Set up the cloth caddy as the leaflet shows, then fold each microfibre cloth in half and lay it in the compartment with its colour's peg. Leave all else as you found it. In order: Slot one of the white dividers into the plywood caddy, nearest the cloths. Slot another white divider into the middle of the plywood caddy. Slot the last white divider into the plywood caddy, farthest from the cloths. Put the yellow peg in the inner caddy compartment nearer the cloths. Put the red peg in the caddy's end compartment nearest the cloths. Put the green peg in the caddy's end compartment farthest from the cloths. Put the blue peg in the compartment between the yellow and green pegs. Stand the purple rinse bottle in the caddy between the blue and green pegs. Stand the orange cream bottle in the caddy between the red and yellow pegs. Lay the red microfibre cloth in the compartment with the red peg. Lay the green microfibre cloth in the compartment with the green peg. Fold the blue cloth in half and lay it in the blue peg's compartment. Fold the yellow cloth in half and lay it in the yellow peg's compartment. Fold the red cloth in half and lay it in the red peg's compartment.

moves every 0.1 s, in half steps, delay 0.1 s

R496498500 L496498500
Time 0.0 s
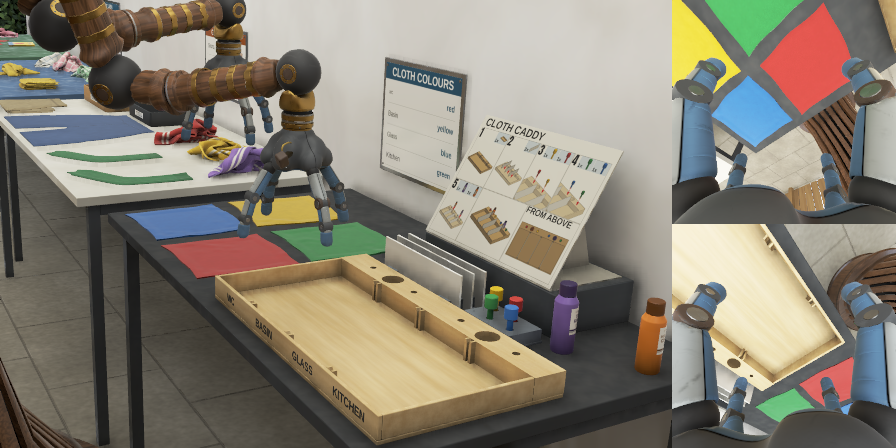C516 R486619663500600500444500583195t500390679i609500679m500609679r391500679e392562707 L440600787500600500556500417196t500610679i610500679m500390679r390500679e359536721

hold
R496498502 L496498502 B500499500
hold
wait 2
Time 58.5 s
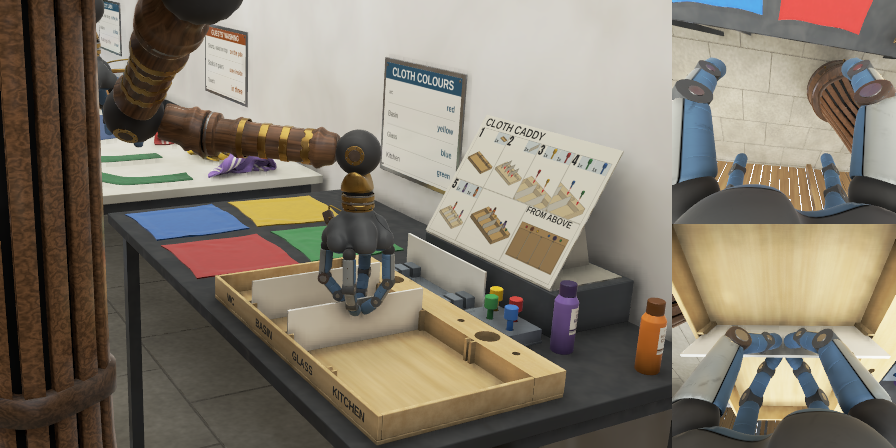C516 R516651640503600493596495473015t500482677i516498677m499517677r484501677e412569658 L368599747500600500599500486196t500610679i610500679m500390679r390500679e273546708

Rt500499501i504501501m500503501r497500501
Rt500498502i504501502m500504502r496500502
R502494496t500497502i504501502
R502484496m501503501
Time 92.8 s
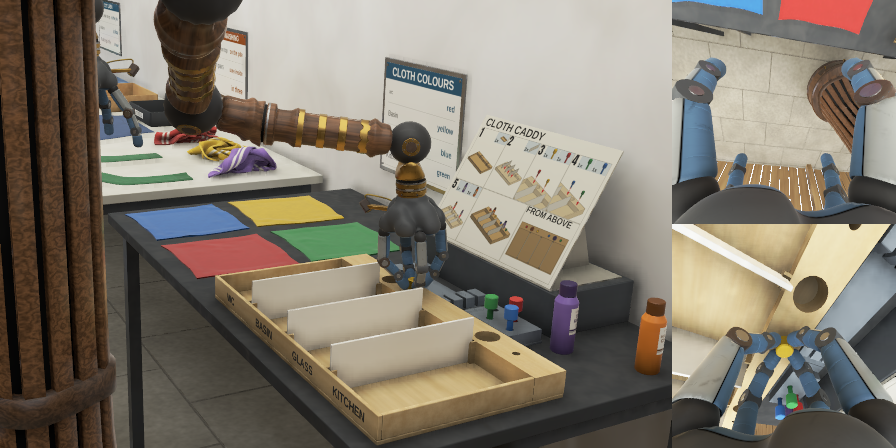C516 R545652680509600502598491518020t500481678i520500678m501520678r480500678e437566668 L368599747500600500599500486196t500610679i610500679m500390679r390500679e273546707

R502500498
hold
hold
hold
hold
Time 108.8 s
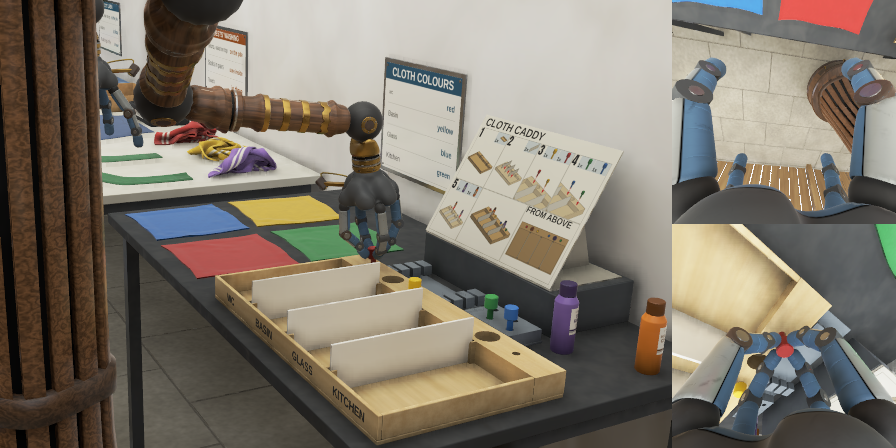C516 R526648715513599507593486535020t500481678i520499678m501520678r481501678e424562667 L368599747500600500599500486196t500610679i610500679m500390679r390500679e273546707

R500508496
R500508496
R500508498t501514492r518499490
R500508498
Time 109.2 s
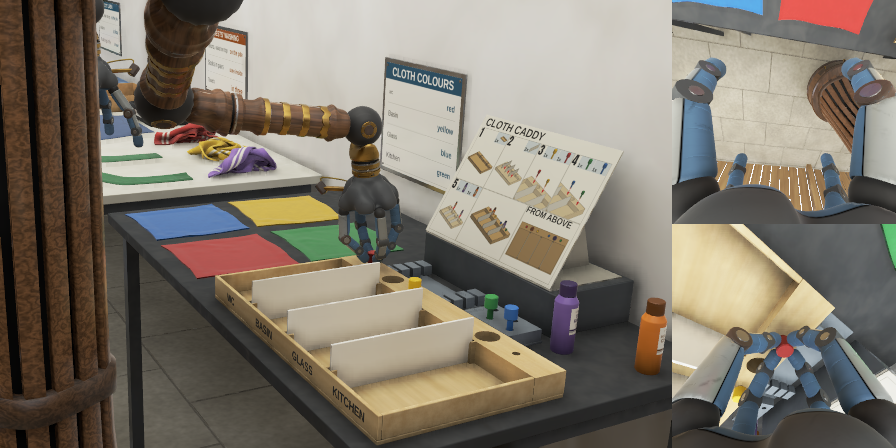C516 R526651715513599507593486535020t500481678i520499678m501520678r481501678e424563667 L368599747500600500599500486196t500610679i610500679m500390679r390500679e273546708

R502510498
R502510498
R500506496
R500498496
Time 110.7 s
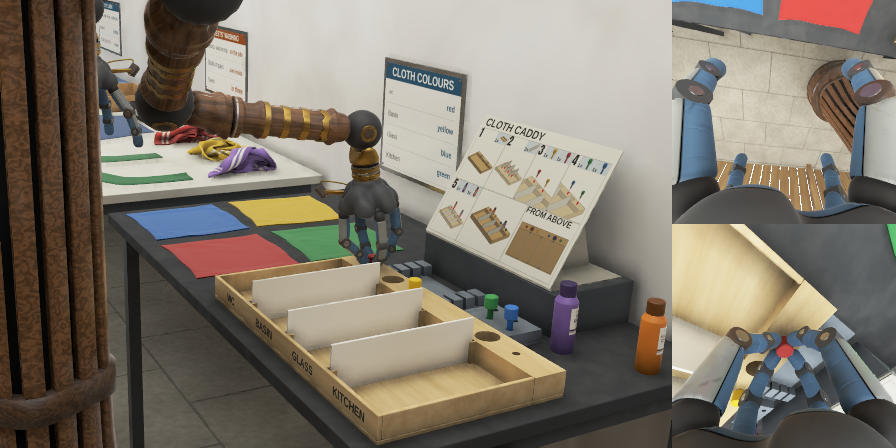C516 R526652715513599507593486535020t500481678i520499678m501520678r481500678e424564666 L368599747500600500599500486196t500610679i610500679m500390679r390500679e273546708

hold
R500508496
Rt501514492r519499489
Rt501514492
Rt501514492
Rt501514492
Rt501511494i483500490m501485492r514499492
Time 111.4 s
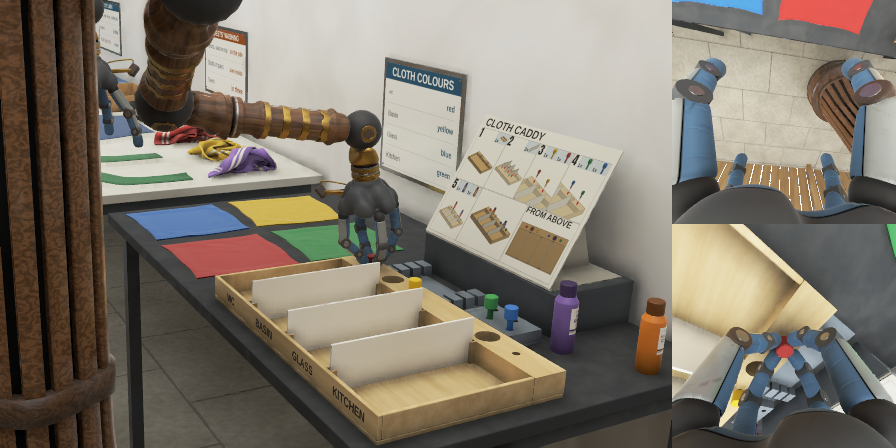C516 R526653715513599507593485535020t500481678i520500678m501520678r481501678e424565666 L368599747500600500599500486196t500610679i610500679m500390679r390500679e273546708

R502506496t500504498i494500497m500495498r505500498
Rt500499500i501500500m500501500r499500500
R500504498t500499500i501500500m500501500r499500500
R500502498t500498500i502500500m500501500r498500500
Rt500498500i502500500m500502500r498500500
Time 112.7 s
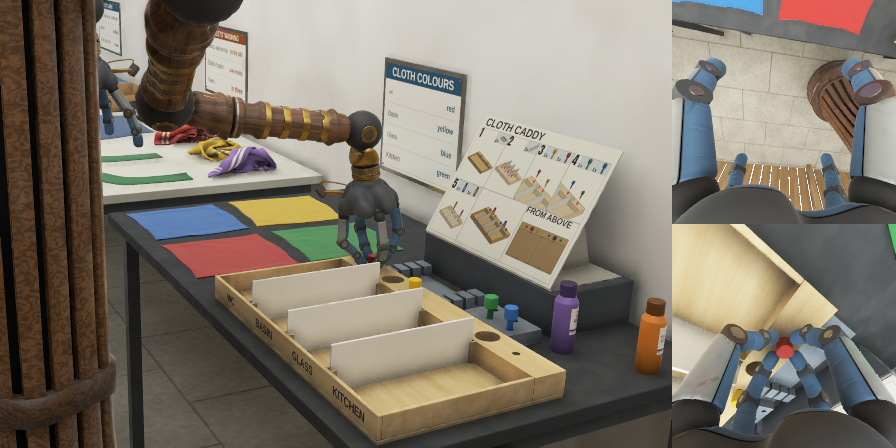C516 R526653715513599507593486535029t500475678i525500678m501524678r476500678e424565666 L368599747500600500599500486196t500610679i610500679m500390679r390500679e273546708

R500482498
R500466496
R504454496
R515452485498502500500
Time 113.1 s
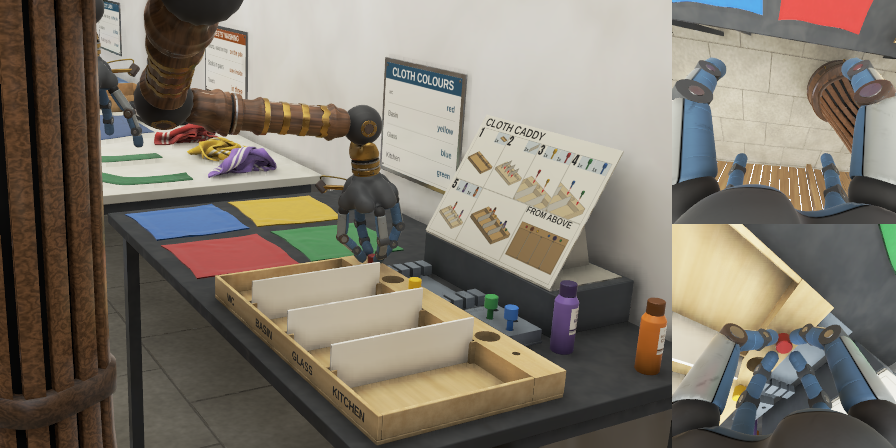C516 R526649715513599507593486535031t500475678i525500678m500525678r474500679e423563667 L368599747500600500599500486196t500610679i610500679m500390679r390500679e273546708

R527458471498506502500e516478519
R540474462500510504500
R548490453498512504500
R553498449498512504500
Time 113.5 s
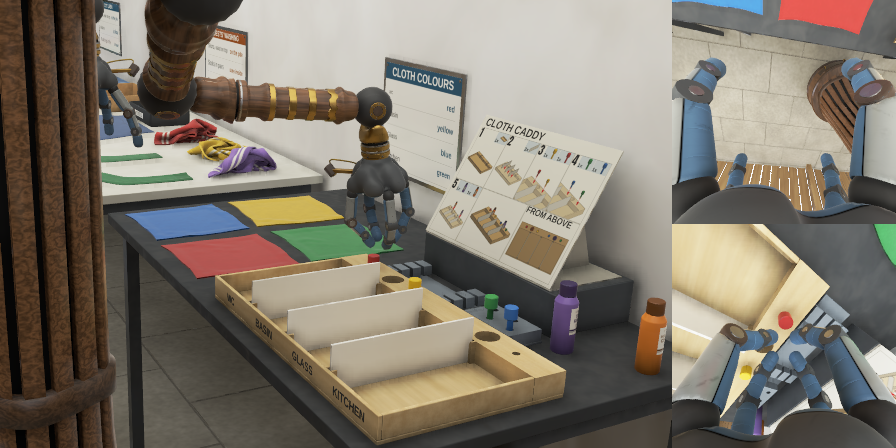C516 R531640710512599506594487531031t500475678i525500678m500525678r475500679e426559670 L368599747500600500599500486196t500610679i610500679m500390679r390500679e273547708

R551498449498512504500
R551496449498512502500e545496512
R551496451500512502500e546492514
R551496451500512504500
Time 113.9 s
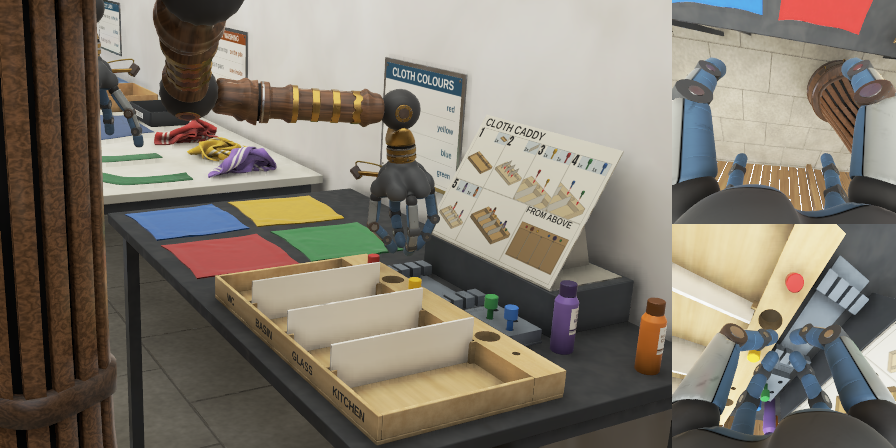C516 R541640700509599504597490523031t500475678i525500678m500525678r474500679e436559672 L368599747500600500599500486196t500610679i610500679m500390679r390500679e273546707

R551498449498512504500
R551498449498512504500
R551498449498512502500
R551498449498512502500e553496505
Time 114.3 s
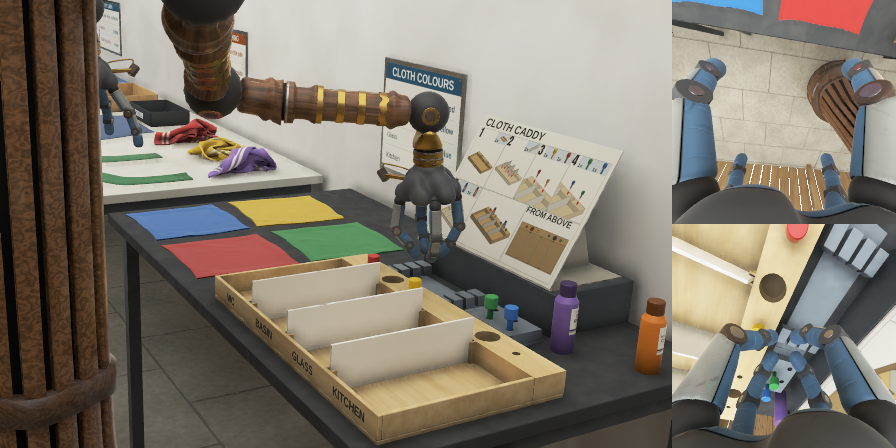C516 R554639688506600502599493513031t500475678i525500678m500525678r474500679e447559674 L368599747500600500599500486196t500610679i610500679m500390679r390500679e273547707

R551498449498512504500
R551496449500512504500
R551496449500512502500
R549498449498512502500
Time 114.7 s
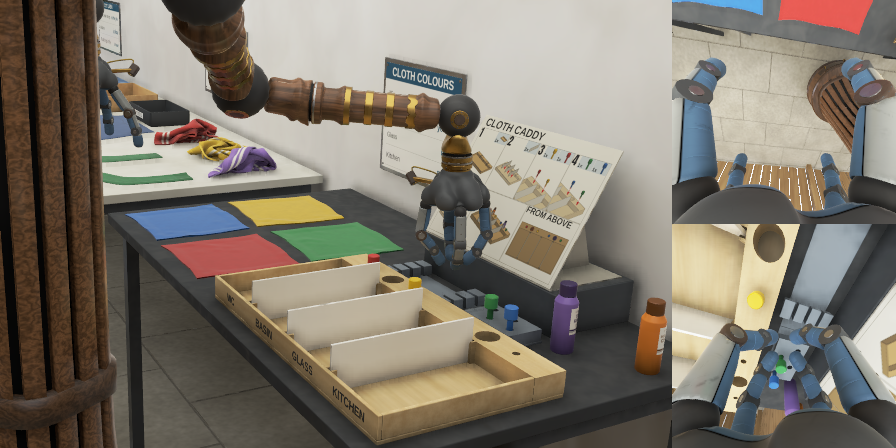C516 R566639677504600501600496504031t500475678i525500678m500525678r474500679e460559675 L368599747500600500599500486196t500610679i610500679m500390679r390500679e273547707

R549498449498514504500e562492496
R551498451500514504500e564488496
R550502453500514502500e562494492
R535518464
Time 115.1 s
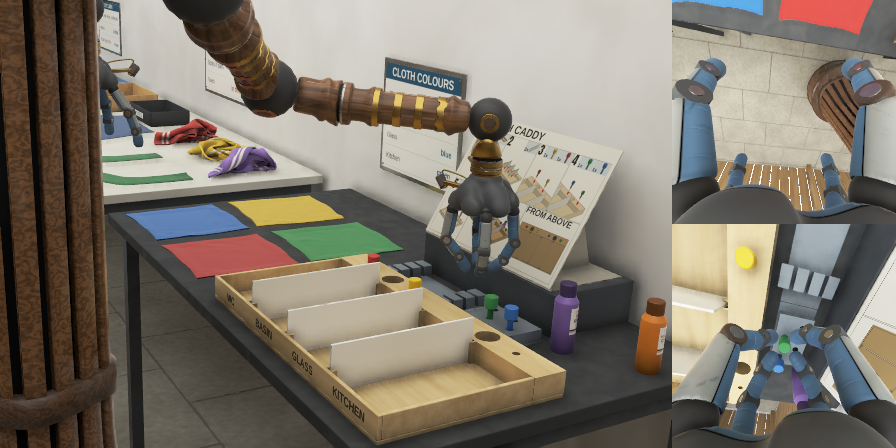C516 R577638666501600500600499493031t500475678i525500678m500525678r474500679e473557673 L368599747500600500599500486196t500610679i610500679m500390679r390500679e273546707

R518534480500502500500
R507532489
R502520496
R500508498
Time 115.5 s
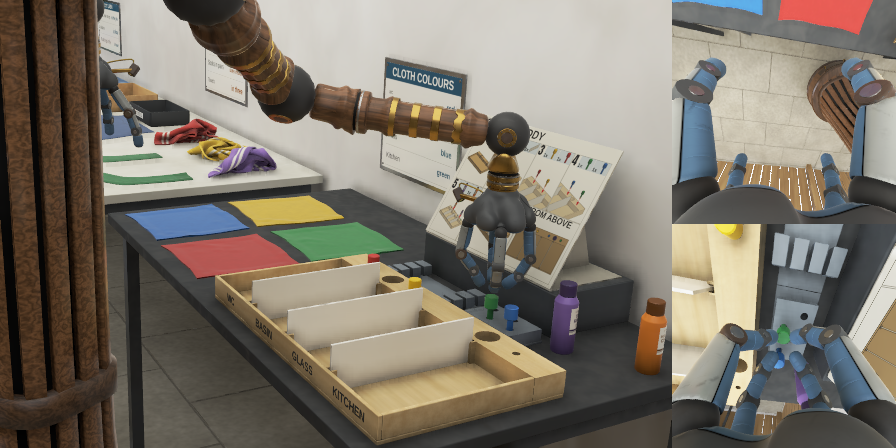C516 R582644661500600500599500489031t500475678i525500678m500525678r474500679e479560671 L368599747500600500599500486196t500610679i610500679m500390679r390500679e273546707

hold
hold
hold
R500502498
R500504498
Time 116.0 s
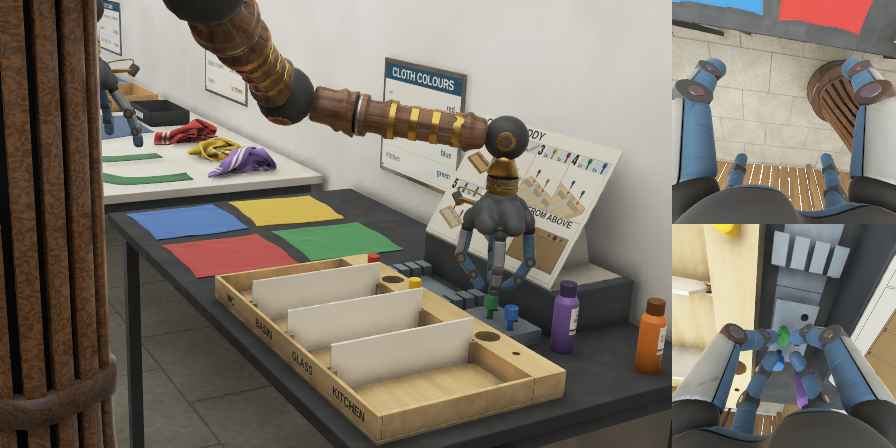C516 R582645661500600500599500490031t500475678i525500678m500525678r474500679e479560671 L368599747500600500599500486196t500610679i610500679m500390679r390500679e273546707

R500506496
R500508496
R500510498
R500510498
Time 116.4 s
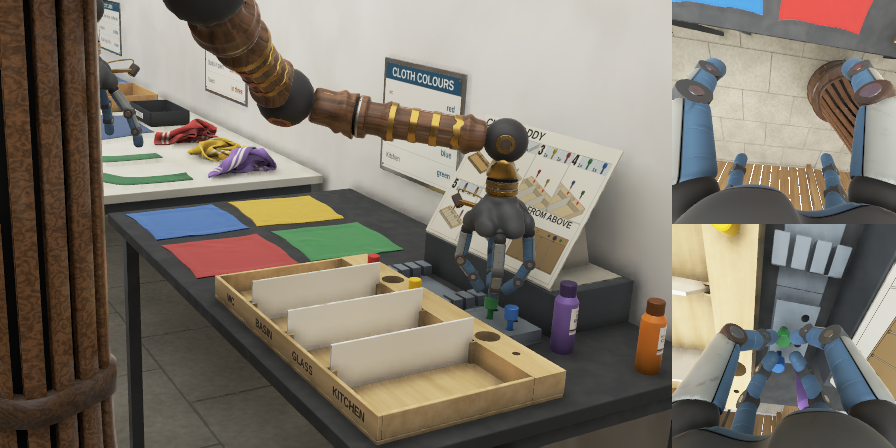C516 R582647661500600500599500490031t500475678i525500678m500525678r474500679e479561670 L368599747500600500599500486196t500610679i610500679m500390679r390500679e273546707

R500510496
R500510496
R500510498
R500510498
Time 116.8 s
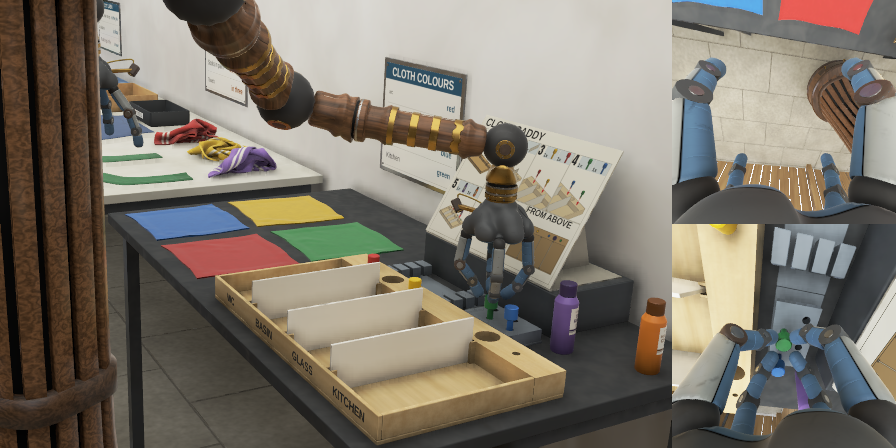C516 R582649661500600500599500490031t500475678i525500678m500525678r474500679e479562669 L368599747500600500599500486196t500610679i610500679m500390679r390500679e273546707

R502510496
R502510496
R500510498
R500508498
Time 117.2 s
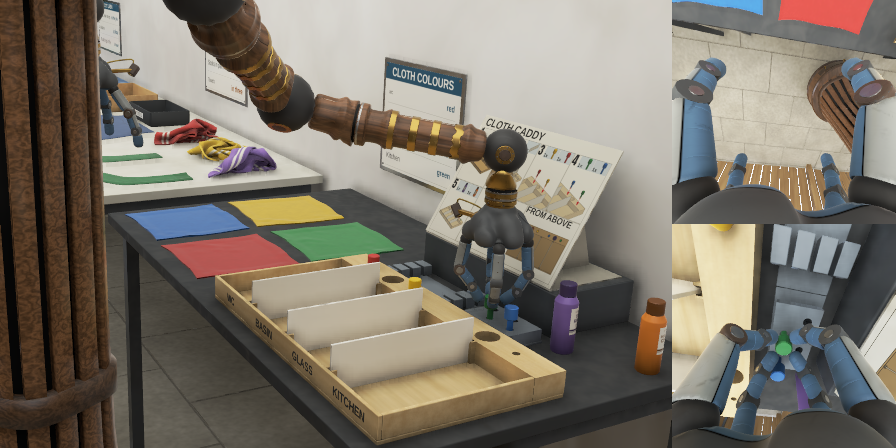C516 R582652661500600500599500490031t500475678i525500678m500525678r474500679e480563669 L368599747500600500599500486196t500610679i610500679m500390679r390500679e273546707

hold
hold
Rt500501501i499500501m500499501r502500500
Rt500504501i496500501m500496501r505500500
Rr505500500
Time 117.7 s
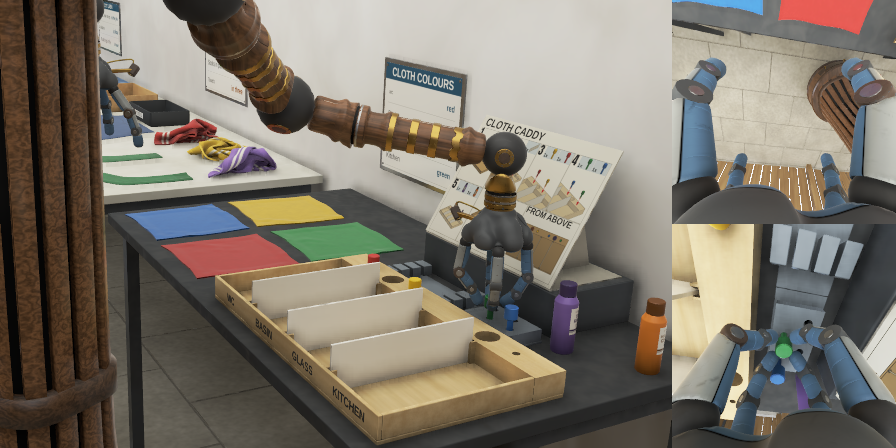C516 R582653661500600500599500490031t500475679i525500679m500525679r475500679e479564668 L368599747500600500599500486196t500610679i610500679m500390679r390500679e273546707

Rt500506500i494500500m500494500r506500500
Rt500506499i493500499m500493499r506500499
Rt500503498i496500498m500496498r503500498
Rt500508495i488500493m500488493r512500493
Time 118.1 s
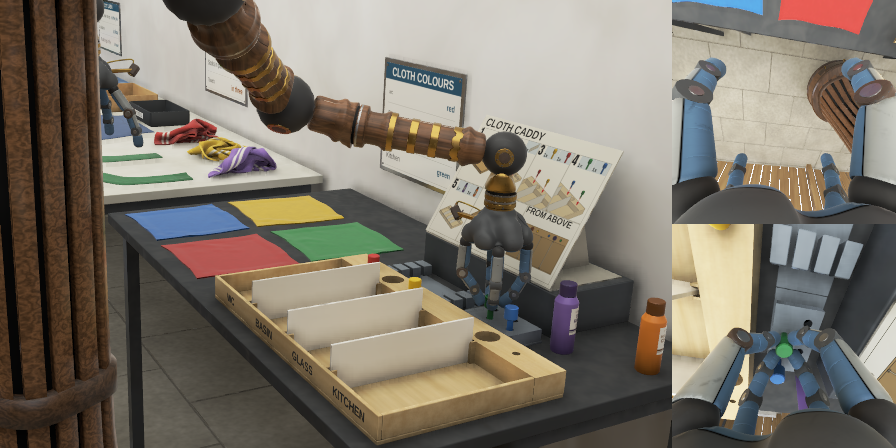C516 R582653661500600500599500490022t500480680i521500680m500521680r479500680e479564668 L368599747500600500599500486196t500610679i610500679m500390679r390500679e273546707

Rt500513492i480500488m500480488r519500488
Rt500516491i477500486m500477486r523500486
Rt500515492r522500487
Rm501478487
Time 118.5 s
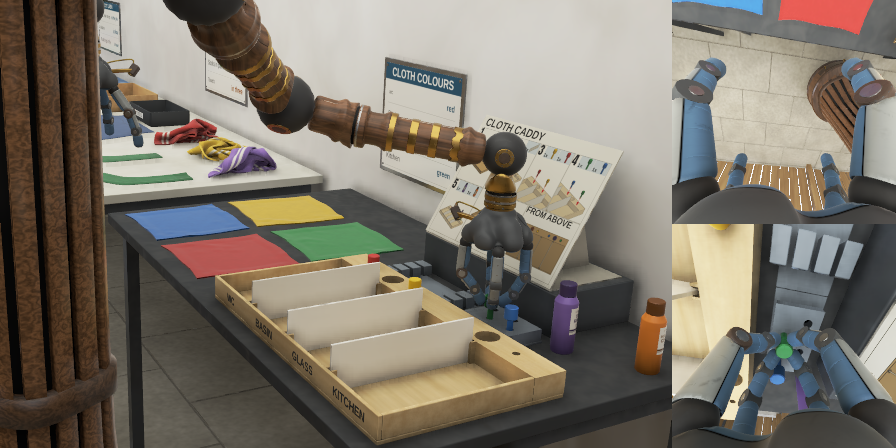C516 R582653661500600500599500490020t500481678i520500679m499520679r480500678e479564668 L368599747500600500599500486196t500610679i610500679m500390679r390500679e273546707

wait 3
R502496498
R500494498e505490506
R500490498e503490506
R500488498
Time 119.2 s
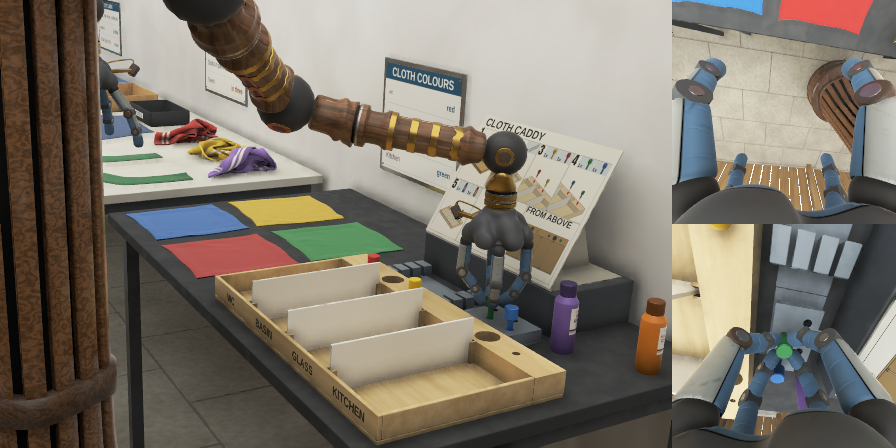C516 R582652661500600500599500490020t500481678i520500679m499520679r480500678e480563669 L368599747500600500599500486196t500610679i610500679m500390679r390500679e273547707

R500488496
R502488496
R502488498
R500488498
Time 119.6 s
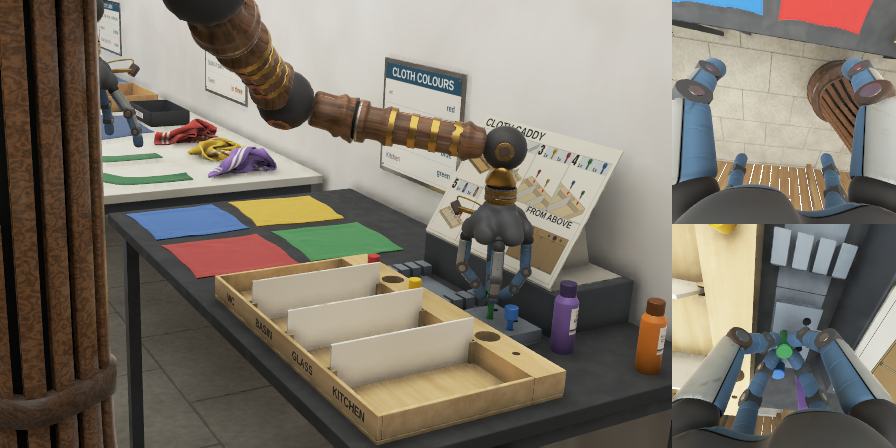C516 R581650661500600500599500490020t500481678i520500679m499520679r480500678e479562670 L368599747500600500599500486196t500610679i610500679m500390679r390500679e273547707

R500488498
R500488498
R500490496
R500492496
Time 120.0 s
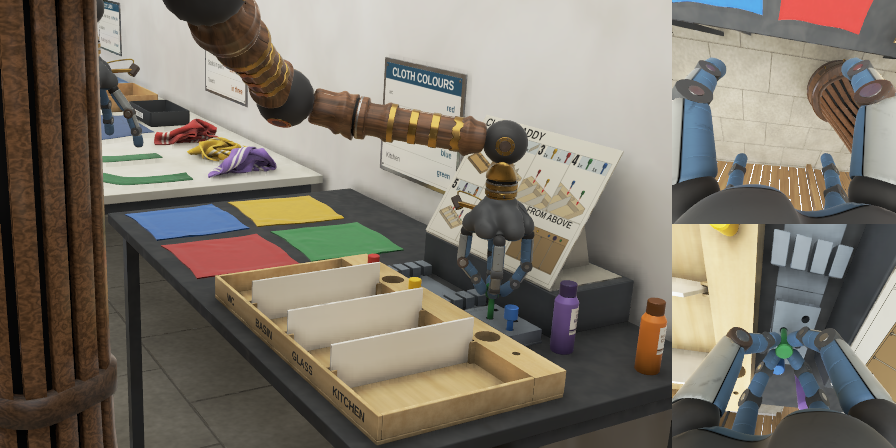C516 R582647661500600500599500490020t500481678i520500679m499520679r480500678e479561670 L368599747500600500599500486196t500610679i610500679m500390679r390500679e273547707

R502494498
hold
hold
Ri478499487r521501488
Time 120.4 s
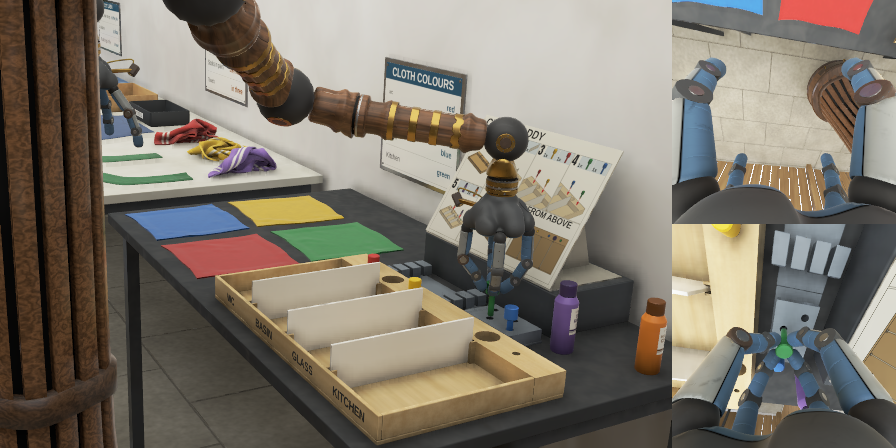C516 R582646661500600500599500490020t500481678i520500679m499520679r480500678e479561670 L368599747500600500599500486196t500610679i610500679m500390679r390500679e273547707

R500492496
R498484496
R498470496
R498458496
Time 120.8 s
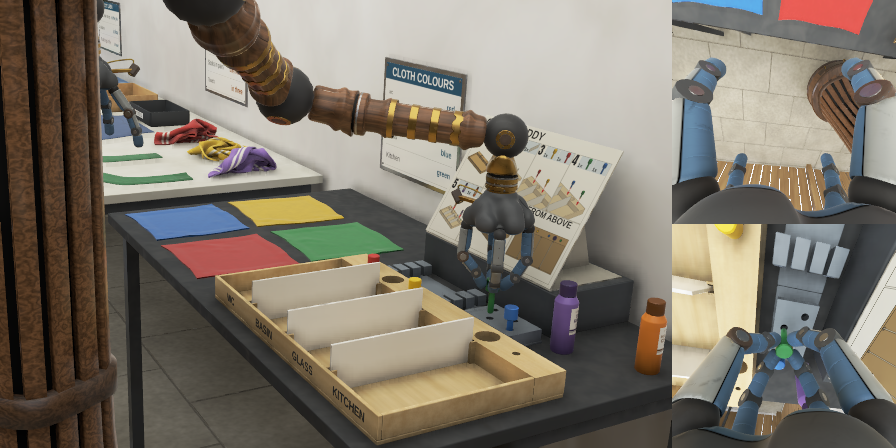C516 R581644661500600500599500490020t500481678i520500679m499520679r480500678e479560671 L368599747500600500599500486196t500610679i610500679m500390679r390500679e273547707

R497450490e501476512
R500452478e503476512
R502468462500496500500
R505488445498492502500
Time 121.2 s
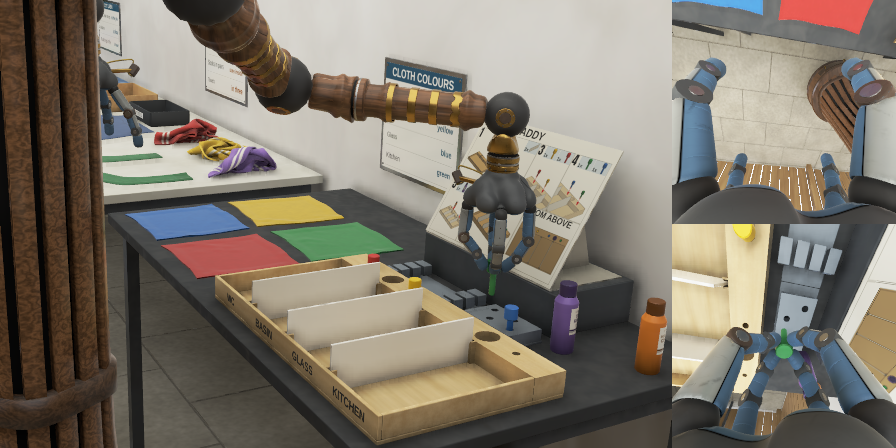C516 R581633658501600500600499490020t500481678i520500679m500520679r480500678e478556673 L368599747500600500599500486196t500610679i610500679m500390679r390500679e273546707

R506498437498490502500
R504500437500490500500
R504500437500492500500
R504502435500492500500
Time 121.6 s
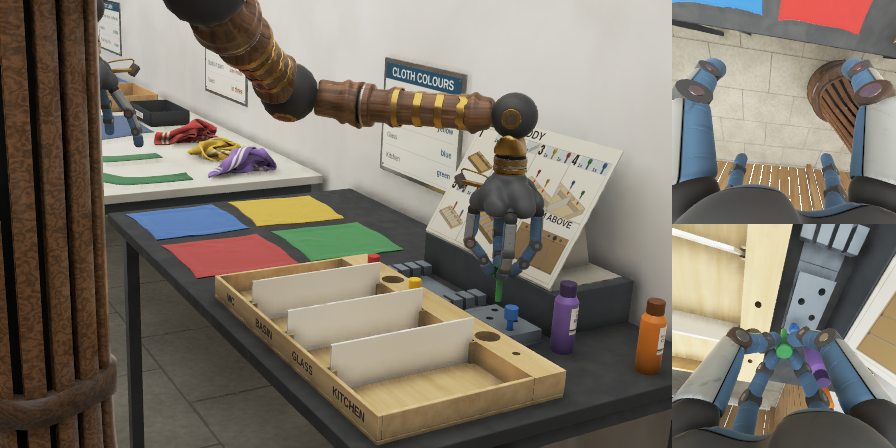C516 R582633647500600499600500497020t500481678i520500679m500520679r480500678e481559671 L368599747500600500599500486196t500610679i610500679m500390679r390500679e273547707

R504500437500490500500e521510488
R506500437500492500500
R506500437500492500500
R504502437500492502500
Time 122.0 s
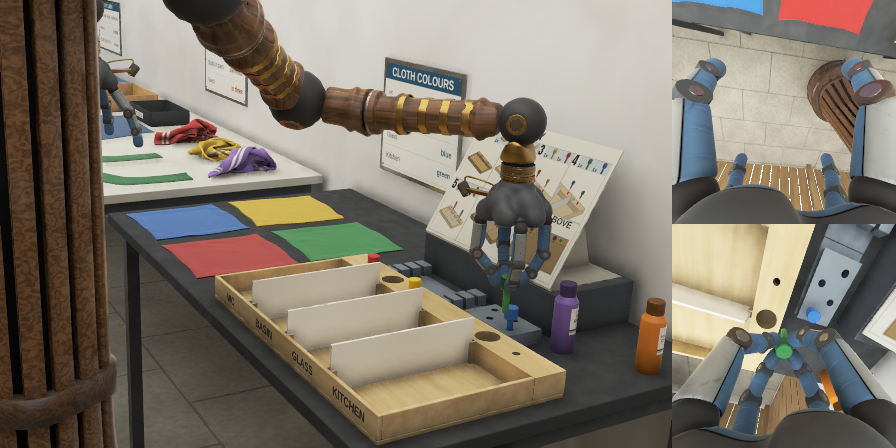C516 R583633633500600500600500503020t500481678i520500679m500520679r480500678e485562668 L368599747500600500599500486196t500610679i610500679m500390679r390500679e273546707

R504500437500492502500
R506500437500490500500
R506502437500490500500e522514482
R504504441500490500500e523512484
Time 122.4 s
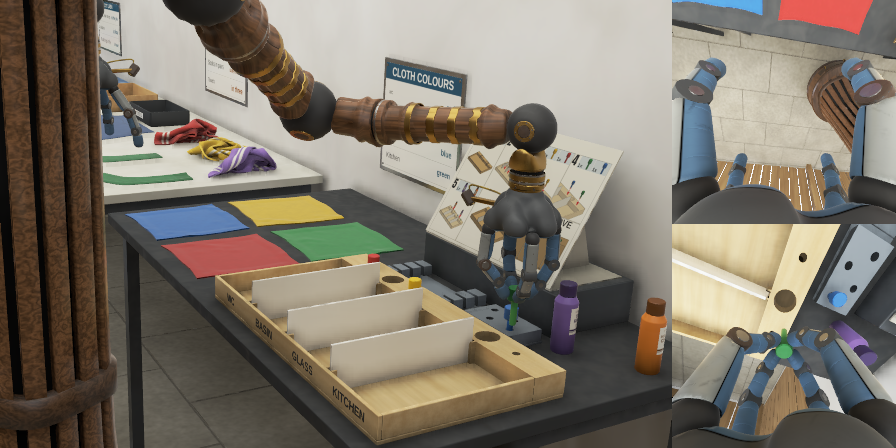C516 R584633618500600500599500512020t500481678i520500679m499520679r480500678e490566664 L368599747500600500599500486196t500610679i610500679m500390679r390500679e273547707

R503516453e515514485
R501528472
R501526486
R499516494
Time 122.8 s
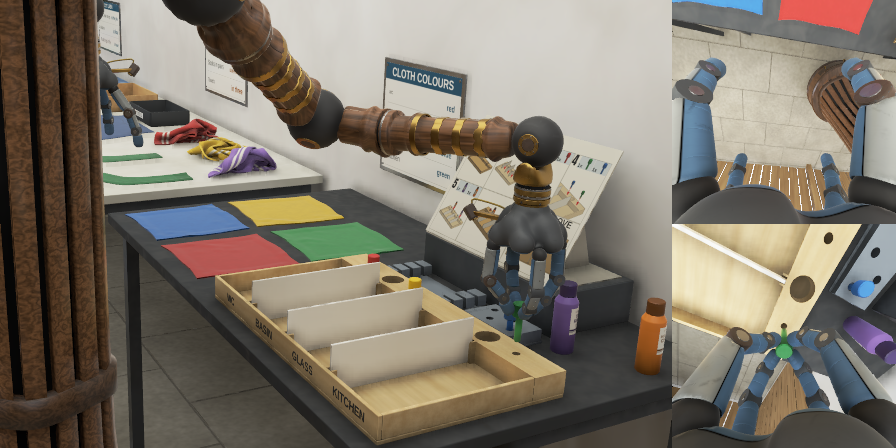C516 R584637609500600500599500515020t500481678i520500679m499520679r480500678e494569660 L368599747500600500599500486196t500610679i610500679m500390679r390500679e273547707

R500508498
hold
hold
hold
R502500498500498500500
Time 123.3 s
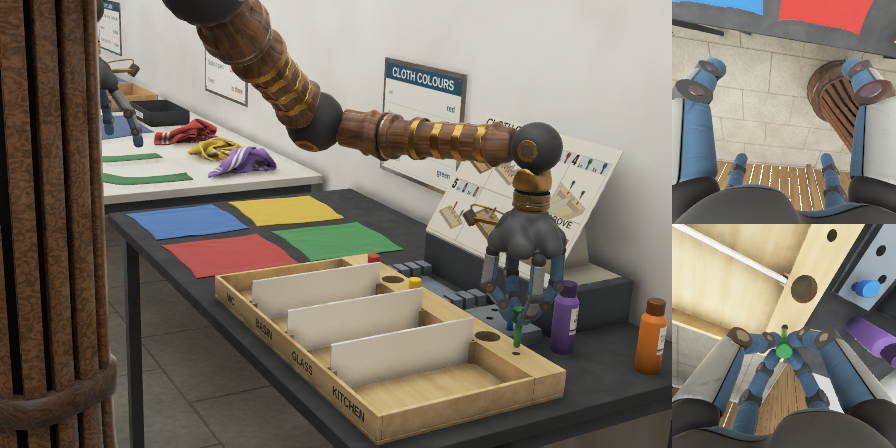C516 R584639609500600500599500515020t500481678i520500679m499520679r480500678e494570659 L368599747500600500599500486196t500610679i610500679m500390679r390500679e273547707

hold
R500504498
R500506498
R502508498
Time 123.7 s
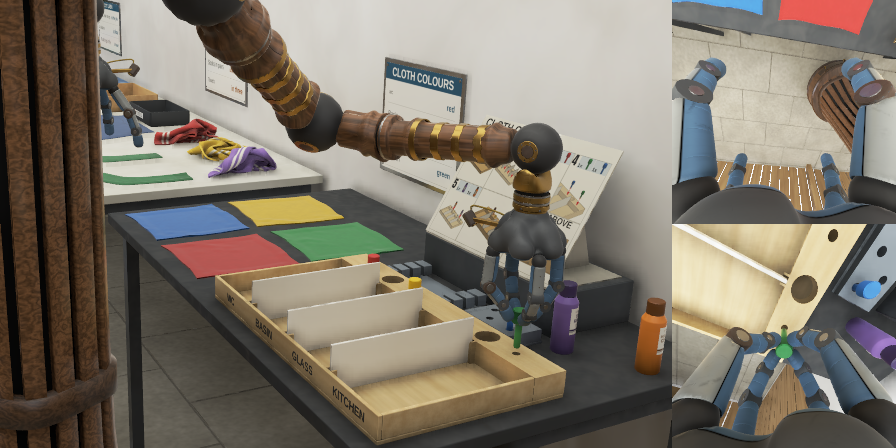C516 R584640609500600500599500516020t500481678i520500679m499520679r480500678e493570659 L368599747500600500599500486196t500610679i610500679m500390679r390500679e273547707

R502510498502500498500
R500510498
R500510496
R500510496
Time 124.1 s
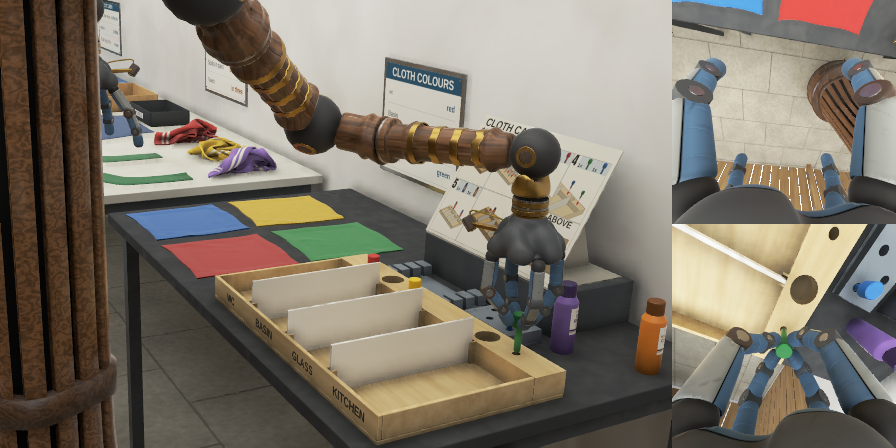C516 R584641610501600500599499516020t500481678i520500679m499520679r480500678e493571659 L368599747500600500599500486196t500610679i610500679m500390679r390500679e273547707

R500510498
R502510498
R502510498
R500510498
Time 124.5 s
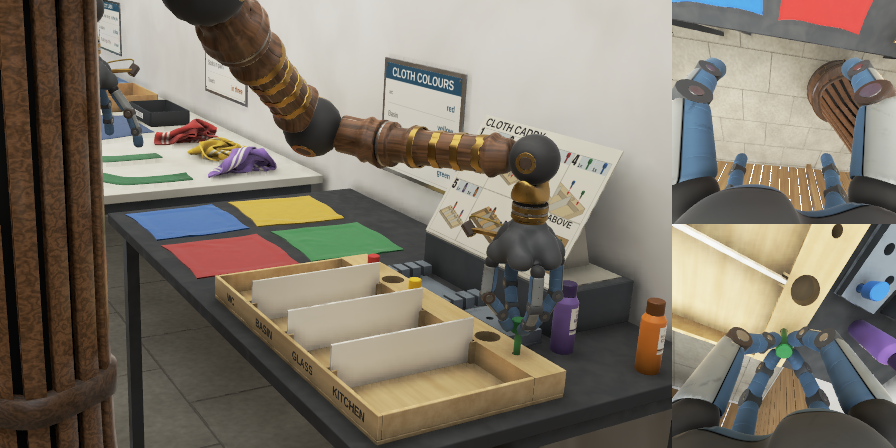C516 R584644610501600500599499516020t500481678i520500679m499520679r480500678e493572658 L368599747500600500599500486196t500610679i610500679m500390679r390500679e273547707

R500510498
R500510498
R502510498m502478487r521502488
R502510496
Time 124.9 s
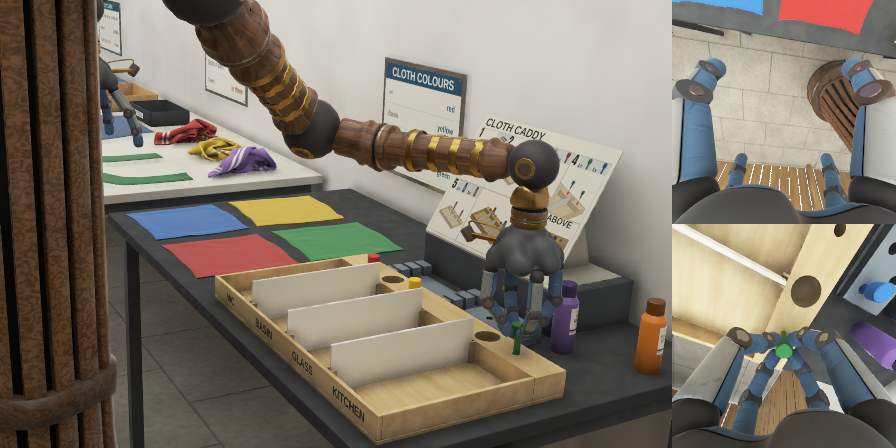C516 R584646610501600500599499516020t500481678i520500679m499520679r480500678e492573658 L368599747500600500599500486196t500610679i610500679m500390679r390500679e273547707

R500512496
R500512496
R500510498e504496502
R500510498
